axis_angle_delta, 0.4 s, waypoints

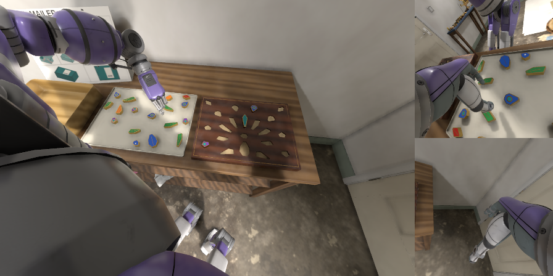R 401 -360 342, 1 0 -100, 99 -17 1, 96, tips 15 -12 123, 21 106 124, 4 106 125, -13 107 122. L 320 437 70, 0 0 -100, 30 95 0, 32, tips 15 -14 124, 15 -79 125, 6 -44 74, -10 -40 66. Base. Head 37 62. Camera 136 39 519, 38 29 -88, 61 -79 0

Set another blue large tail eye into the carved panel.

right position: 0.0 0.0 0.0
left position: -3.0 3.6 -2.8; rotation: 0.27 0.14 -0.95 1.0; gripper: 3.2; thumb: 0.0 0.0 0.0; index: 0.0 0.0 0.0; middle: 0.0 0.0 0.0; ring: 0.0 0.0 0.0
base: 0.0 0.0 0.0
head: -0.1 -0.1
